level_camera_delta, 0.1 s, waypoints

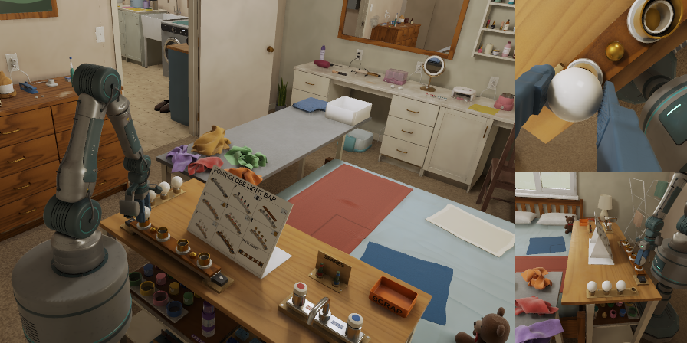R -392 962 1373, 0 100 0, -10 0 -100, 54. Base. Camera 1863, 3 46 89, 100 -7 0

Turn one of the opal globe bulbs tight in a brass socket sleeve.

R498500500500507500495 B500501500
